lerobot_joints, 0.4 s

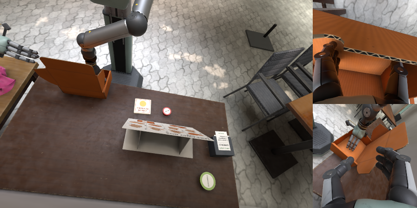R joints 87 54 -94 70 -71 60 57, 563 -252 259, -13 86 -50, 61 46 64, 55, tips 0 -37 145, 23 35 146, 0 35 147, -23 36 146. L joints 84 4 -115 89 -64 -16 96, 494 -20 20, 18 0 -98, -19 98 -3, 126, tips 0 76 145, 23 -74 147, 0 -74 147, -23 -74 147. Torso joints 761. Base. Camera 1051 328 883, -48 9 -87, -12 98 16
{"right_j1.pos": 87.4, "right_j2.pos": 54.3, "right_j3.pos": -94.3, "right_j4.pos": 70.0, "right_j5.pos": -70.7, "right_j6.pos": 60.1, "right_j7.pos": 57.1, "right_grip.pos": 43, "right_thumb_x.pos": 0.0, "right_thumb_y.pos": -37.0, "right_thumb_z.pos": 145.1, "right_index_x.pos": 23.0, "right_index_y.pos": 35.5, "right_index_z.pos": 146.5, "right_middle_x.pos": 0.0, "right_middle_y.pos": 35.5, "right_middle_z.pos": 146.7, "right_ring_x.pos": -23.0, "right_ring_y.pos": 35.5, "right_ring_z.pos": 146.5, "left_j1.pos": 84.4, "left_j2.pos": 4.3, "left_j3.pos": -114.6, "left_j4.pos": 89.4, "left_j5.pos": -64.1, "left_j6.pos": -15.7, "left_j7.pos": 96.2, "left_grip.pos": 100, "left_thumb_x.pos": 0.0, "left_thumb_y.pos": 75.7, "left_thumb_z.pos": 144.9, "left_index_x.pos": 23.0, "left_index_y.pos": -73.6, "left_index_z.pos": 146.8, "left_middle_x.pos": 0.0, "left_middle_y.pos": -74.2, "left_middle_z.pos": 146.7, "left_ring_x.pos": -23.0, "left_ring_y.pos": -73.7, "left_ring_z.pos": 147.0, "t1.pos": 761.1, "forward.pos": 0.0, "left.pos": 0.0, "turn_left.pos": 0.0}

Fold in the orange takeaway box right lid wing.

{"right_j1.pos": 73.4, "right_j2.pos": 50.2, "right_j3.pos": -79.0, "right_j4.pos": 60.1, "right_j5.pos": -61.9, "right_j6.pos": 69.1, "right_j7.pos": 71.7, "right_grip.pos": 44, "right_thumb_x.pos": 0.0, "right_thumb_y.pos": -37.3, "right_thumb_z.pos": 145.2, "right_index_x.pos": 23.0, "right_index_y.pos": 35.8, "right_index_z.pos": 146.5, "right_middle_x.pos": 0.0, "right_middle_y.pos": 36.1, "right_middle_z.pos": 146.6, "right_ring_x.pos": -23.0, "right_ring_y.pos": 35.8, "right_ring_z.pos": 146.5, "left_j1.pos": 83.9, "left_j2.pos": 5.0, "left_j3.pos": -114.9, "left_j4.pos": 90.0, "left_j5.pos": -62.8, "left_j6.pos": -16.6, "left_j7.pos": 95.8, "left_grip.pos": 93, "left_thumb_x.pos": 0.0, "left_thumb_y.pos": 61.2, "left_thumb_z.pos": 149.7, "left_index_x.pos": 23.0, "left_index_y.pos": -61.6, "left_index_z.pos": 149.9, "left_middle_x.pos": 0.0, "left_middle_y.pos": -73.6, "left_middle_z.pos": 146.7, "left_ring_x.pos": -23.0, "left_ring_y.pos": -73.1, "left_ring_z.pos": 146.7, "t1.pos": 756.8, "forward.pos": -0.1, "left.pos": 0.0, "turn_left.pos": 0.0}
